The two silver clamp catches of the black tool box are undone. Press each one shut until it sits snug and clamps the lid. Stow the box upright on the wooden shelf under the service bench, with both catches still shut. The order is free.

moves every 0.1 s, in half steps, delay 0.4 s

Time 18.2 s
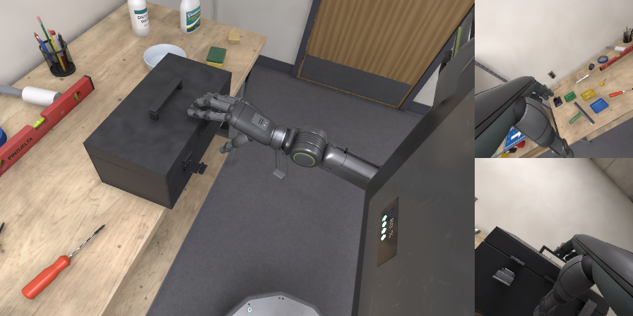C553 R499635378427563528441422521114t518487647i525624648m505625649r485625645l467623622e633632332 L439515202500600500594500466114t518513647i525376648m505376649r485375645l467377622e522460130

R465496448
R464480460
R468462476
R472450491
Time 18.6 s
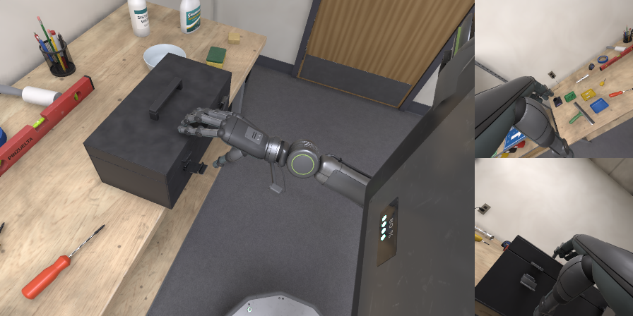C553 R494638367425563523440422517114t518487647i525624648m505625649r485625645l467623622e628635321 L439515202500600500594500466114t518513647i525376648m505376649r485375645l467377622e522460130

R476446504t500502501
R477448509
R477454509t500502501
R480460508
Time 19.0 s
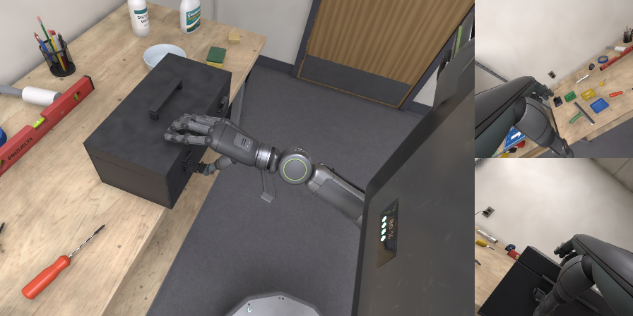C553 R488635360425563522439422516114t518485646i525624648m505625649r485625645l467623622e619637310 L439515201500600500594500466114t518513647i525376648m505376649r485375645l467377622e522460130

R487472506t500502501
hold
Rt500502501
hold
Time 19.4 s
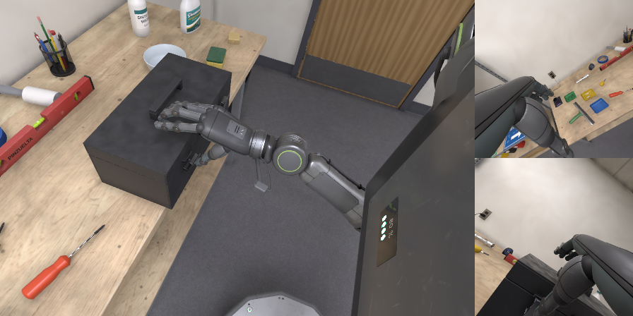C553 R484627361425563521439422516114t518486646i525624648m505625649r485625645l467623622e614639314 L439515202500600500594500466114t518513647i525376648m505376649r485375645l467377622e522460130

hold
hold
hold
hold
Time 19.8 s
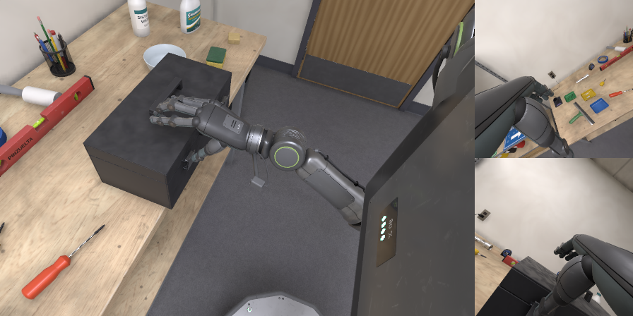C553 R482624362425563521439422516114t518487647i525624648m505625649r485625645l467623622e611640316 L439515202500600500594500466114t518513647i525376648m505376649r485375645l467377622e522460130

hold
R502500504
hold
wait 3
Rt500498500i500502500
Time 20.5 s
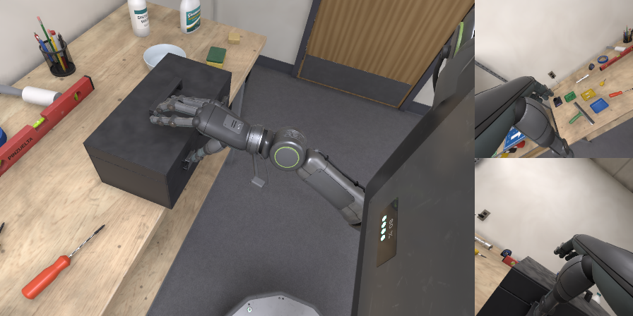C553 R482624362425563521439422516114t518488647i525624648m505625649r485625645l467623622e611640316 L439515202500600500594500466114t518513647i525376648m505376649r485375645l467377622e522460130

Rt498491496i500511495m500506497r500502499
Rt500481491i500519489m500516490r500510494l499506496
Rt500475484i500525482m500519486r500517489l499513490
Rt502478483i500521483m500518485r500526481l497522481
Ri500511489m500516486r500517486l497522478
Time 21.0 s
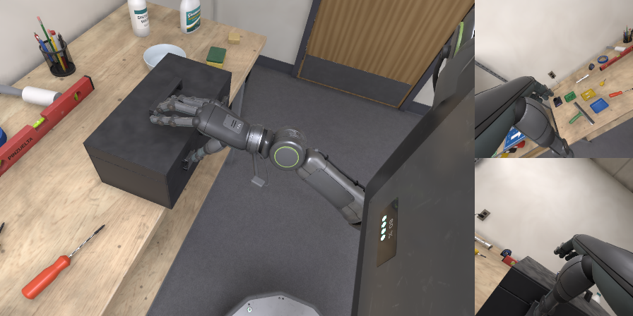C553 R482624362425563521439422516114t518487647i525624648m505625649r485625645l467623622e611640317 L439515202500600500594500466114t518513647i525376648m505376649r485375645l467377622e522460130

Ri500505493
Rt500498497r500505495
Rr500504496l499504495
Rt498500498i500501499
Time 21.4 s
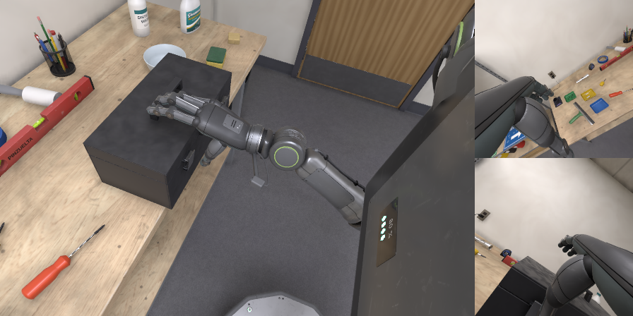C553 R482624362425563522439422516114t518463633i525649632m505644635r485643633l466634615e611640317 L439515202500600500594500466114t518513647i525376648m505376649r485375645l467377622e522460130

R499500504495502497500t499500499
R496502509489506491500
R488502518483512486500
R485504526477518480500
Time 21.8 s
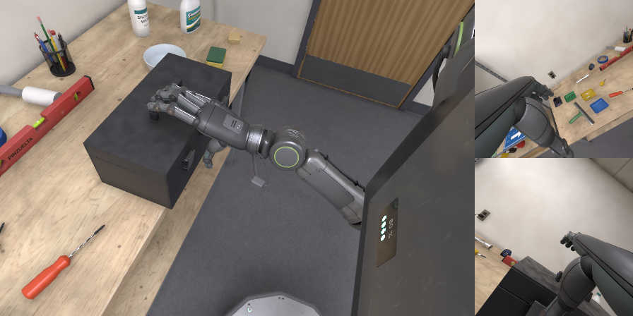C553 R482624362425563522439422516114t519456626i525654625m505655626r485654623l464647601e611640317 L439515202500600500594500466114t518513647i525376648m505376649r485375645l467377622e522460130

R481504533473522475500
R480506535470524473500
R479506536471524471500
R480506537471524471500
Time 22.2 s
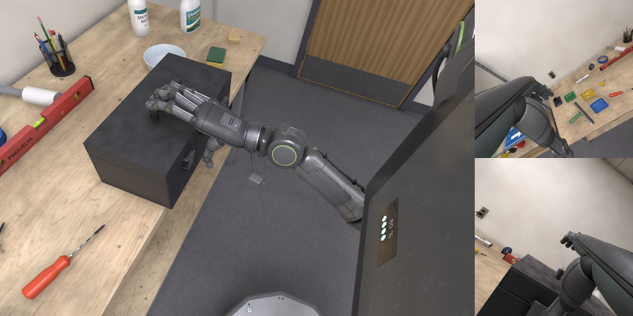C553 R481625363428567520437426522114t518456625i525654625m505655626r485655622l463650598e608641318 L439515202500600500594500466114t518513647i525376648m505376649r485375645l467377622e522460130

R480508537471524471500
R480512537470524473500
R483520530475520476500
R490530522485514483500
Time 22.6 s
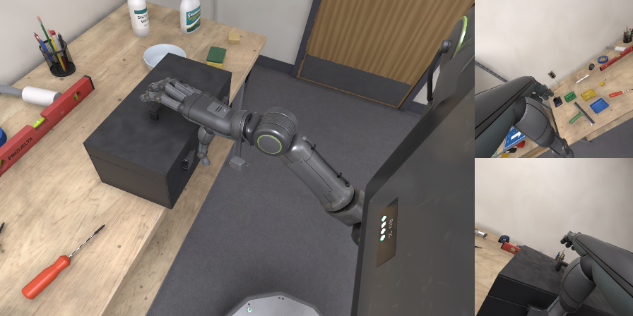C553 R478627368442580516431441542114t518456625i525654625m505655626r485655621l463650598e596643325 L439515202500600500594500466114t518513647i525376648m505376649r485375645l467377622e522460130

R498530511
R502520504498502496500
hold
hold
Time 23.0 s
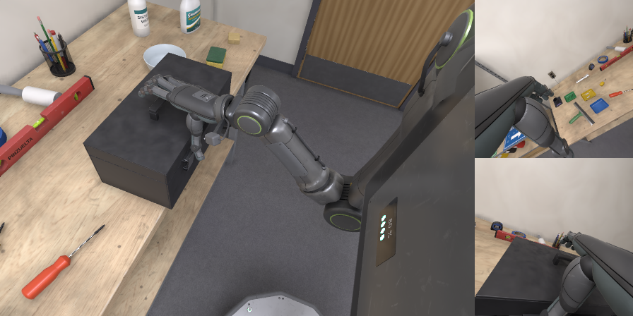C553 R475630374456590507430461560114t518456625i525654625m505655626r485655621l463650598e583643338 L439515202500600500594500466114t518513647i525376648m505376649r485375645l467377622e522461129

hold
hold
hold
Rt504502505i503495507m500495508r497495507
